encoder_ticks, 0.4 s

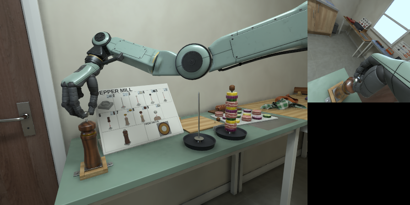R joints -1 68 44 36 -100 -65, 810 136 215, -1 0 -100, 23 97 0, 15, tips 19 37 148, 31 72 150, 7 72 149, -14 51 68. Torso joints 589. Base. Camera 404 488 325, 40 -90 -19, -92 -39 -6
2037,2827,2548,2461,912,1308,15,19,37,148,31,72,150,7,72,149,-14,51,68,589,0,0,2048

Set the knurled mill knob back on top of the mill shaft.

2037,2823,2543,2460,920,1303,1,21,50,145,30,64,147,7,67,147,-14,51,68,589,0,0,2048
